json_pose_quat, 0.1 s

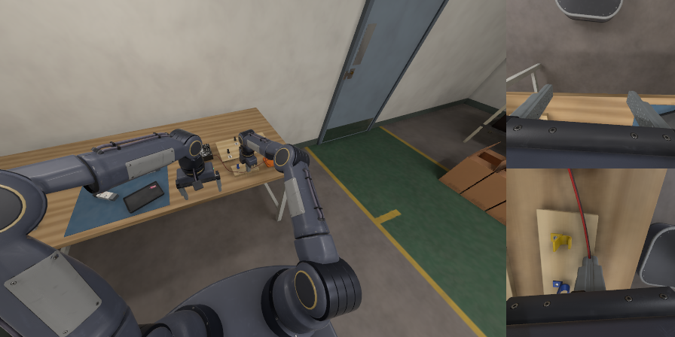R 676 -195 34, 0 0 -100, -97 -25 0, 0. L 444 42 233, 0 0 -100, 0 100 0, 110. Camera 50 -24 745, 65 -21 -74, -30 -95 0
{"right": {"position": [0.676, -0.195, 0.034], "rotation": [0.001, -0.792, 0.611, 0.000], "gripper": 0.000}, "left": {"position": [0.444, 0.042, 0.233], "rotation": [0.000, 0.000, -1.000, 0.000], "gripper": 0.110}}

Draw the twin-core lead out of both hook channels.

{"right": {"gripper": 0.022}}
